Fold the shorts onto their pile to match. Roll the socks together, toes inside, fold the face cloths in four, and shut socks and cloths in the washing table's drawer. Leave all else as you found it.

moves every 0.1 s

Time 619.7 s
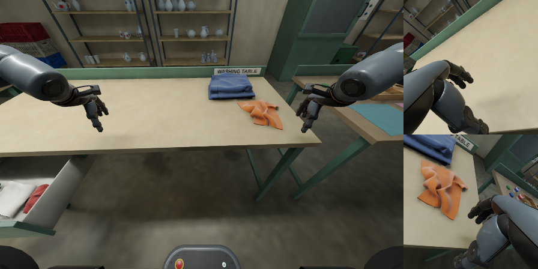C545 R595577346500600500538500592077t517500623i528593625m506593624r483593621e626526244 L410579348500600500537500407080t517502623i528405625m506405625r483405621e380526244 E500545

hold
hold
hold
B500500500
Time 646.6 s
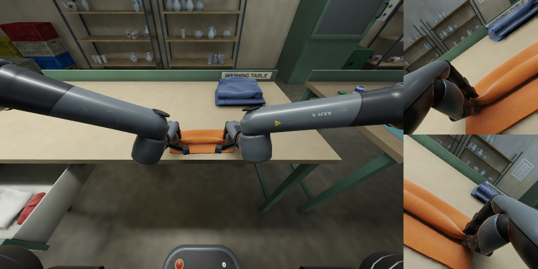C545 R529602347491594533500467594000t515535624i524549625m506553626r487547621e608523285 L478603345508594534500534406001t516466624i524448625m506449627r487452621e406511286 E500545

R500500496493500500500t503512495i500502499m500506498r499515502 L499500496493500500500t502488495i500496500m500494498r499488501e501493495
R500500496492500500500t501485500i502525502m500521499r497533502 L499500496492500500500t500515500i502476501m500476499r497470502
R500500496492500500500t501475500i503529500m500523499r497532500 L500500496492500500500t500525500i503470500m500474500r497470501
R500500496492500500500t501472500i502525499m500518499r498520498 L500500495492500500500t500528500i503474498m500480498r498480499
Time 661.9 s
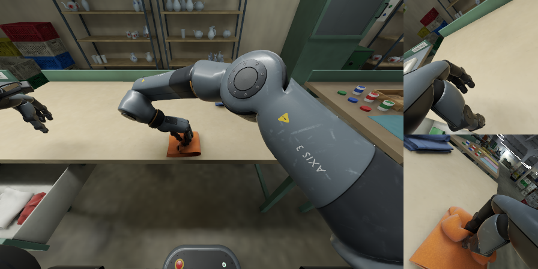C545 R484600346514599505599486509004t516532624i524552625m506554626r487550621e524527302 L366576340500600500558500418054t517489624i527418625m506418625r484418621e378535230 E500545

R497501501500500502500
R496502501499500503500
R496502501
R498501500500500501500
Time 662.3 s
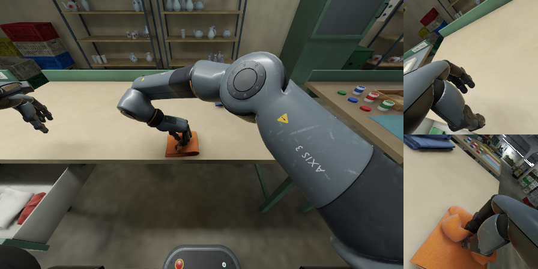C545 R483600346511599504599489509004t516532624i524552625m506554626r487550621e524527302 L366576340500600500558500418054t517489624i527418625m506418625r484418621e378535230 E500545

hold
R500501500
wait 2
Re503504503
Re505506504
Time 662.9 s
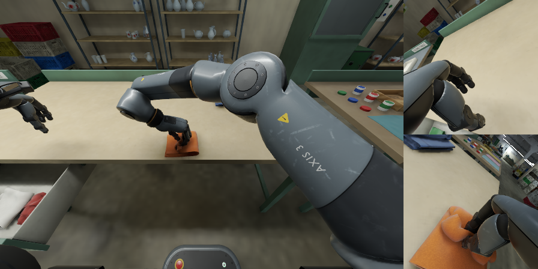C545 R482600346511599505599489509004t516532624i524552625m506554626r487550621e524527302 L366576340500600500558500418054t517489624i527418625m506418625r484418621e378535230 E500545

R500501500t506539482m500485492e505507504
R497501500t504528489i499486494m500493496r500505501e502507502
R495501499t502502498i501508500m500512499r499515501e497503499
R494501499499500501500t501483499i502525500m500523499r497533501e495501498
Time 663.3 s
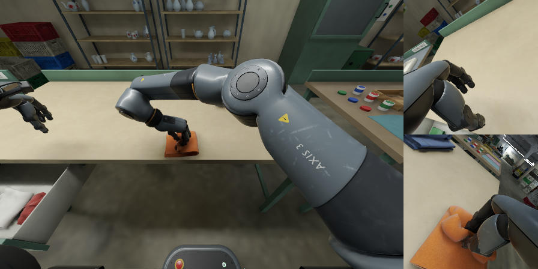C545 R481600346511599505599489508007t516533624i524554626m506557626r487555622e525530303 L366576340500600500558500418054t517489624i527418625m506418625r484418621e378535230 E500545

R494500499t501478500i503527500m500521499r498527500
R494499500t501476500i502521499m500516499r499515498
R494499500t500489500i501511499m500509499r500505498
R493499499500500502500t500498500i500503499
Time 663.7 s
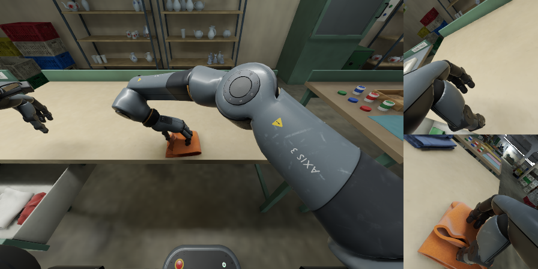C545 R479600345510599504599490509052t517511624i527580625m506579625r484580622e522531302 L366576340500600500558500418054t517489624i527418625m506418625r484418621e378535230 E500545

R492499499500500504500m500502500
R492499499500500504500
R492498499500500504500
R492498499500500505500
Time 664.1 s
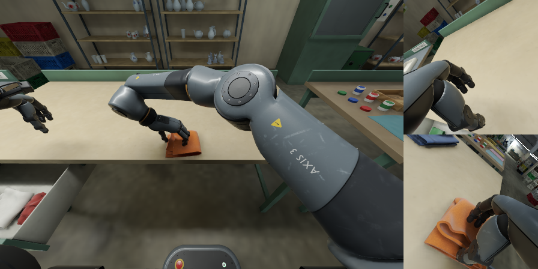C545 R475600345504600504600496508054t517511624i527582625m506582625r484582621e522531302 L366576340500600500558500418054t517489624i527418625m506418625r484418621e378535230 E500545

R492498499500500505500
R492498499500500504500
R493498500500500503500
R492497500499500503500
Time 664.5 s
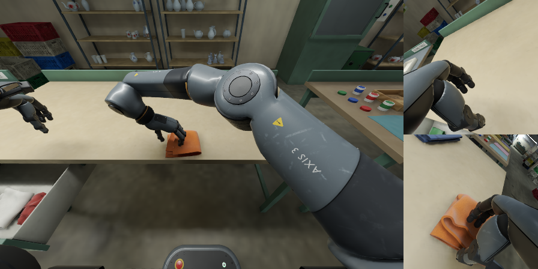C545 R471599345498600504600502508054t517511624i527582625m506582625r484582621e522531302 L366576340500600500558500418054t517489624i527418625m506418625r484418621e378535230 E500545

R492497499499500503500
R492497499500500503500
R493497499500500503500
R496498499
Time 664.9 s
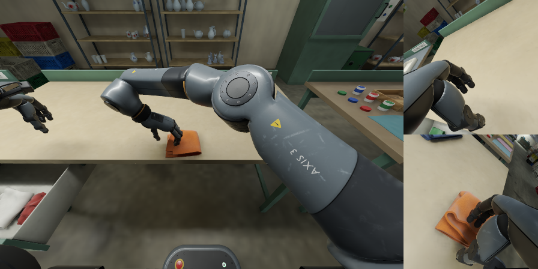C545 R467597344493600503599506508054t517511624i527582625m506582625r484582621e521531301 L366576340500600500558500418054t517489624i527418625m506418625r484418621e378535230 E500545

hold
R500500500
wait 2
R500500500e504507503
Re506512505
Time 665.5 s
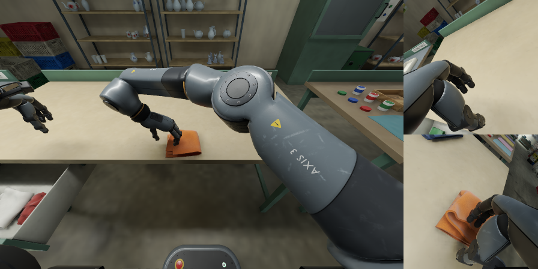C545 R467597344493600503599507509054t517511624i527582625m506582625r484582621e521532302 L366576340500600500558500418054t517489624i527418625m506418625r484418621e378535230 E500545

R500500500500500501500e505512506
R500500500i500501500e505511505
R502500500501500498500t500494500i501506500m500506500r499506500e501508502
R504501499502500495500t500493500i501507500m500507500r499507500e496501498
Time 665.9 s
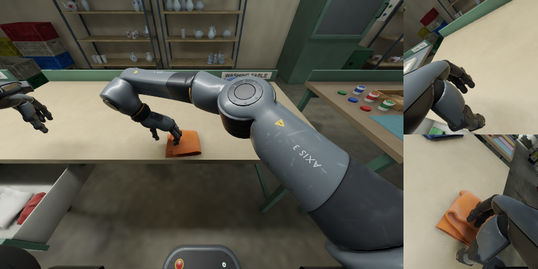C545 R467597344494600503599506509057t517510624i527583625m506583625r484583621e523537303 L366576340500600500558500418054t517489624i527418625m506418625r484418621e378535230 E500545

R505502498503500493500
R507501499503500493500
R507501499503500493500
R506502499503500493500
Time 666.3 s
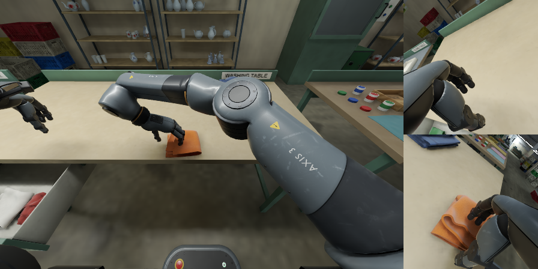C545 R470598344504600507600496509068t517505624i527589625m506589625r484589621e521536302 L366576340500600500558500418054t517489624i527418625m506418625r484418621e378535230 E500545

R504503499502500494500
R502505500
R501506500
R500507500500500499500
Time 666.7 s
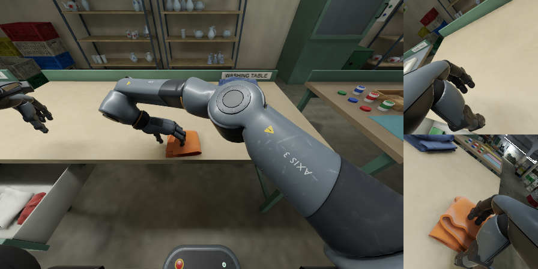C545 R472600344509599509599490508068t517504624i527589625m506589625r484589621e519538301 L366576340500600500558500418054t517489624i527418625m506418625r484418621e378535230 E500545

R500506500e499508500
R500506499e501509502
R500506500
R500506500501500499500
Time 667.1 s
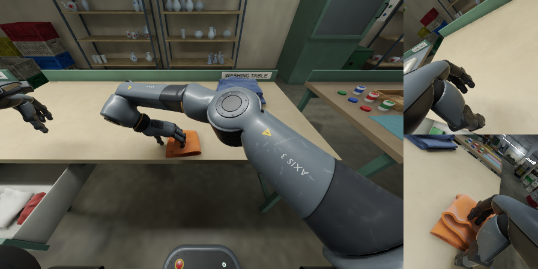C545 R472602344510599509599489508068t517504624i527589625m506589625r484589621e518541302 L366576340500600500558500418054t517489624i527418625m506418625r484418621e378535230 E500545

R500505500
R500504500
hold
hold
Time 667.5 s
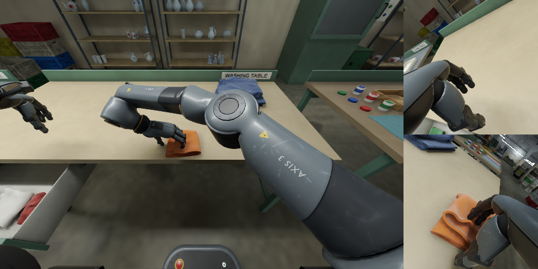C545 R472603344512599510599487508068t517504624i527589625m506589624r484589621e518541301 L366576340500600500558500418054t517489624i527418625m506418625r484418621e378535230 E500545

Ri500499500m500499501r500499500
R501502500t500504500i500495500m500495500r500495500
R503503500500499500500
R503503500t500504500i499495500m500495500r500495500
R503503500500500500500t500504500i500495500m500495500r500495500
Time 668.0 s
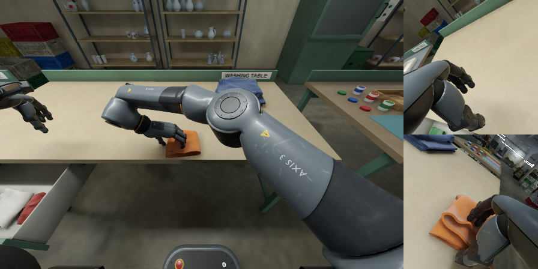C545 R473603344513599510599486509060t517508624i527584625m506585624r484585621e518541302 L366576340500600500558500418054t517489624i527418625m506418625r484418621e378535230 E500545

R503503500i500495500m500495501r500495500
R503503501499500499500t500504500i500495500m500495501r500495500
R503503501t500504500i500495500m500495500r500495500
R503503500500500499500t500504500i500495500m500495500r500495500
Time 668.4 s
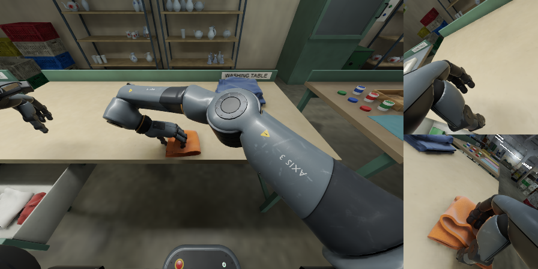C545 R474603344515598510598484509050t517512624i526579625m506579624r485579621e518541302 L366576340500600500558500418054t517489624i527418625m506418625r484418621e378535231 E500545

R503503500t500504500i500495500m500495500r500495500e500496500
R502503500500500499500t500504500i500495500m500496500r500495500
R502503500t500504500i500495500m500496500r500495500
R501503500500500500500t500504500i500495500m500496500r500496500
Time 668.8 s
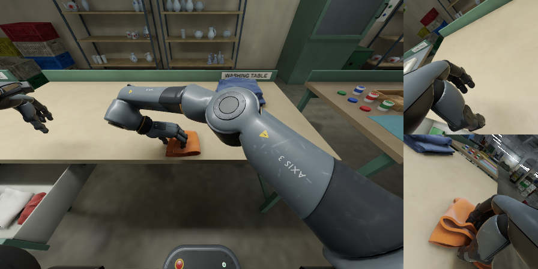C545 R475604344517598510598482509042t517516624i526574625m506575624r485575621e518540301 L366576340500600500558500418054t517489624i527418625m506418625r484418621e378536230 E500545

R501503501t500505500i500495500m500496501r500496500
Rt500505500i500495500m500496501r500496500
Rt500505500i499495500m500496501r500496500
R499503500t500505500i499494500m500495500r500496500
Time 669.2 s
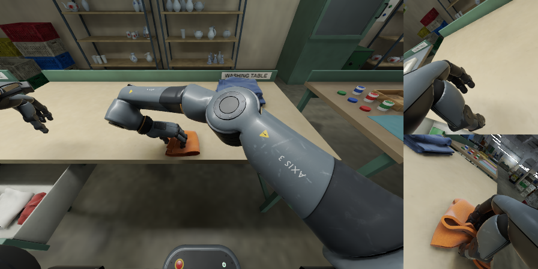C545 R476603345518598510598482508033t517521624i526570625m506571625r485571621e518540302 L366576340500600500558500418054t517489624i527418625m506418625r484418621e378536231 E500545

Rt500506500i499494500m500494500r500496500
Rt500506500i499493500m500494500r500496500
R501504500t500506500i499493500m500495500r500496500
R502504500t500506500i499492500m500494500r500496500
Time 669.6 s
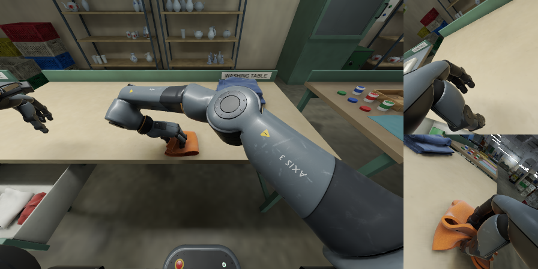C545 R476603345518598510598482508023t517526624i525565626m506566625r486567621e518540302 L366576340500600500558500418054t517489624i527418625m506418625r484418621e378536231 E500545

R502504500500500500500t500506500i499491499m500494500r500496500
R502503501t500507499i499490499r500496500
Rt500508499i499490499m500500499r500496500
R501504500t501511497i499491497m500497499r501492500
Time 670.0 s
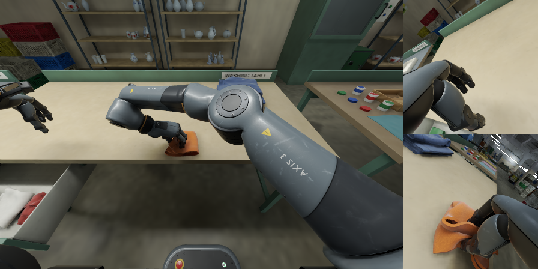C545 R477603345518598510598481508016t517528625i525559627m506563625r486563621e519540302 L366576340500600500558500418054t517489624i527418625m506418625r484418621e378536231 E500545

Rt502525491i499484493m500492497r501490500
Rt504537484i498478489m500488496r501491500
Rt505538483i498476489
Rt505536483r500494497
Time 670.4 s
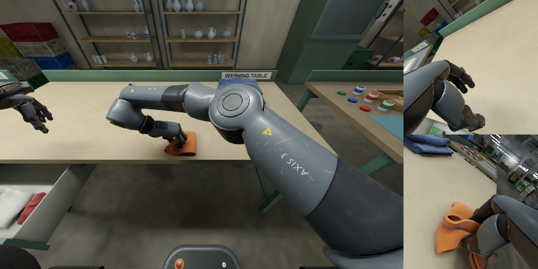C545 R477603345518598510598481508009t517533624i524558626m506560624r487555622e519539302 L366576340500600500558500418054t517489624i527418625m506418625r484418621e378536231 E500545

Rm500490496r501493497
Ri498475489r500494497
Rt505535483r500496499
Rm500489496
Rt505536483
R500502501500499501500r500496498
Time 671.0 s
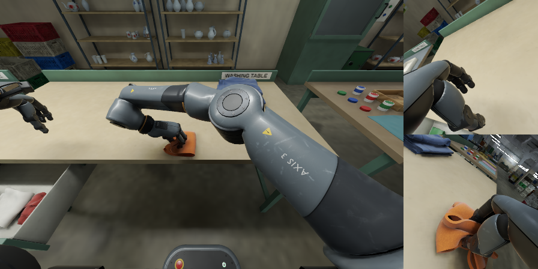C545 R477603345518598510598481508009t517534624i524558626m506560624r487553621e519539302 L366576340500600500558500418054t517489624i527418625m506418625r484418621e378536231 E500545

R502499501500499502500i498474489
R503495500500500503500i498474488
R504492501500500504500m500489495e509489504
R504491501500500504500t505537482i498474488e509485502
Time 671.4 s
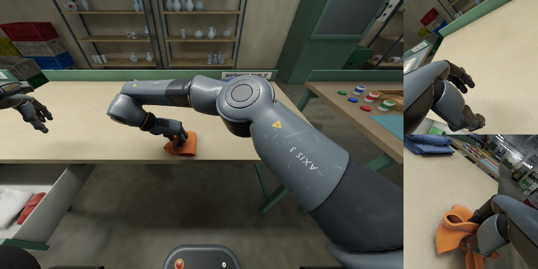C545 R478600345514599510599485509008t517534624i524558626m506559624r487552620e523536303 L366576340500600500558500418054t517489624i527418625m506418625r484418621e378535230 E500545

R504489500500500503500e509485501
R504489500499500503500e508487501
R504490500499500503500e508488501
R503494500e505492500
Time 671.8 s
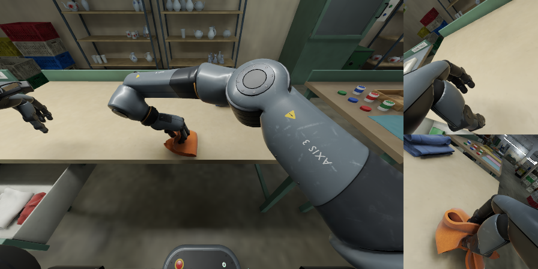C545 R480596345509599509599490509008t517534624i524557626m506559624r487552620e526530304 L366576340500600500558500418054t517489624i527418625m506418625r484418621e378536230 E500545

hold
R500499500
hold
hold
hold
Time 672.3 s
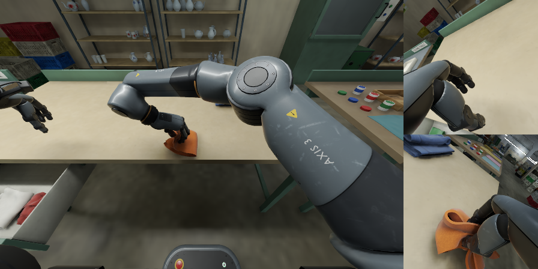C545 R480595345509599509599490509008t517534624i524557626m506559624r487552620e527529304 L366576340500600500558500418054t517489624i527418625m506418625r484418621e378535230 E500545

R503494500500500499500e499493498
R505488500500501497500e497488495
R506485499501501496500e495485493
R507486499501501495500e495485492
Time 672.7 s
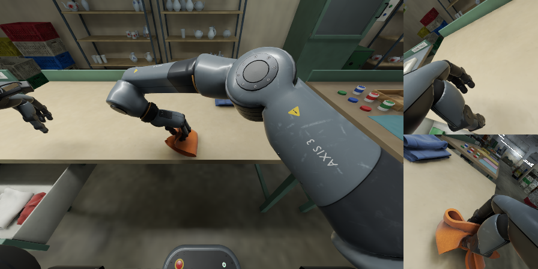C545 R481591344513599510599486508008t517534624i524557626m506559624r487552620e526525302 L366576340500600500558500418054t517489624i527418625m506418625r484418621e378535230 E500545

R509485499500501495500e496485492
R509485499500500495500e499487494
R511485499500500497500e504485495 L501500500
R513485499500501499500e507481494 L502500500500501500500
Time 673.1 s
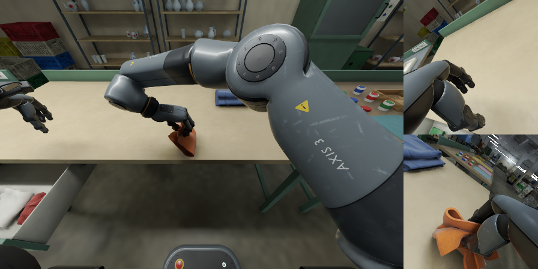C545 R486585344519598510598480507008t517534624i524558626m506559624r487552620e526518299 L366576340500600500558500418054t517489624i527418625m506418625r484418621e378535230 E500545

R514485498500502501500e509480494 L504499500
R515484498e513481496 L506499500500501500500
R517485498500501501500e516484498 L508500500500502500500
R517487498500502501500e515483495 L509500500
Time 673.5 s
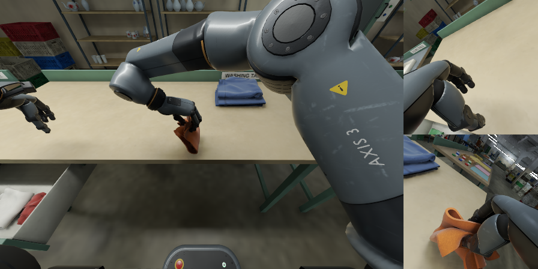C545 R491579343518598510598481505008t517534624i524558626m506559624r487552620e531510297 L368576340500600500556500417054t517489624i527418625m506418625r484418621e378536230 E500545

R518491498499502501500e512483493 L509499500500502500500
R518492498e513485495 L509499500500502500500
R518494498500501500500e515489497 L510500499500502500500
R519496498500501500500 L512500499500503500500
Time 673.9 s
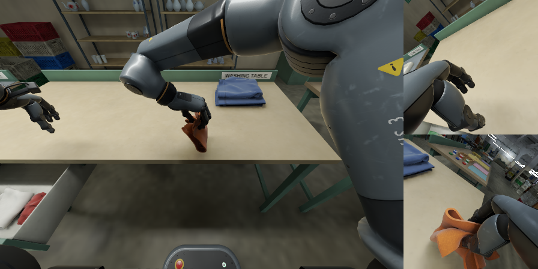C545 R499575342517598510598483504008t516534624i524558626m506559624r487552620e537503295 L372576340500600500554500416054t517489624i527418625m506418625r484418621e378536230 E500545

R519497498 L512499498500503500500
R519497498500501500500 L512499498500503500500
R519497497 L513499497500503500500
R518497498 L514499497500503500500e500504499
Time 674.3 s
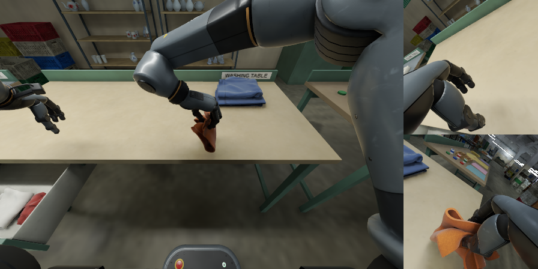C545 R508573341516598510599483502008t516534624i524558626m506559624r487552620e545500294 L378576339500600500549500413054t517489624i527418625m506418625r484418621e378536229 E500545

R518498498499501499500 L514498497500503500500e500504500
R518499498499502499500 L514498498500503500500e500502500
R517499498 L514498498500503500500e500501500
R515499498 L512499497500502500500
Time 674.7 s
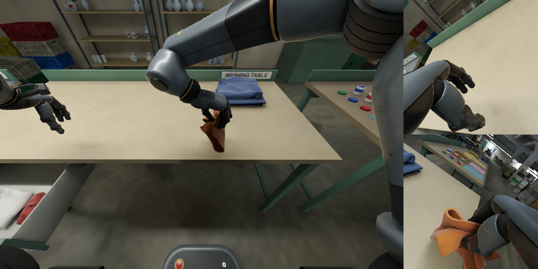C545 R516572340517598509598483501008t516534624i524558626m506559624r487552620e551498293 L385575338499600500545500411054t517489624i527418625m506418625r484418621e378537228 E500545

R509500499 L507499498
L502500499
R500500500
hold
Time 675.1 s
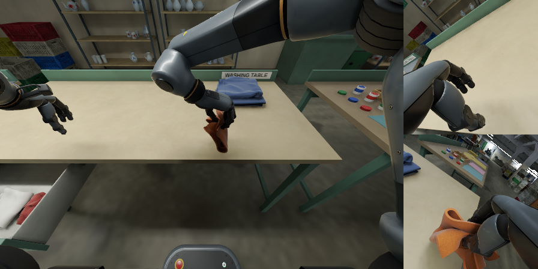C545 R519573340517598509598483501008t516534624i524558626m506559624r487552620e553497293 L386575337499600500545500411054t517489624i527418625m506418625r484418621e378537228 E500545

hold
L501499500500501500500
hold
L500500500
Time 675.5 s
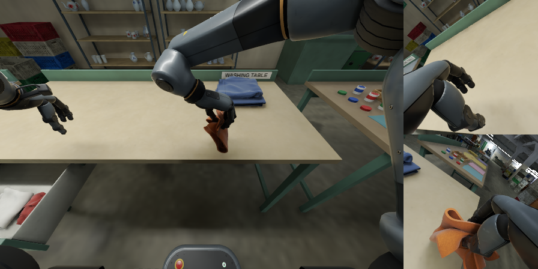C545 R519572340517598509598483501008t516534624i524558626m506559624r487552620e553497293 L386575337499600500544500410054t517489624i527418625m506418625r484418621e378537228 E500545

B499500498
B497500493
Rm500488495 B494500485
B490500477
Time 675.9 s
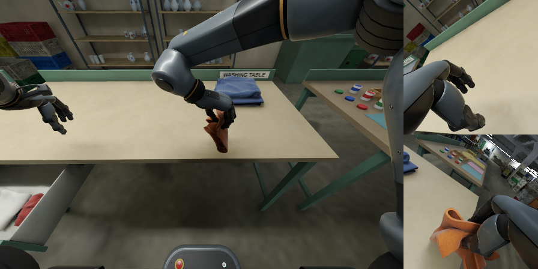C545 R519573340518598508598482501008t516534623i524558626m506560624r487552620e553497293 L386575337500600500544500410054t517489624i527418625m506418625r484418621e379537228 E500545

L501499500 B487500470
B485501465
R501500499 B482501459
L501500500 B479501454
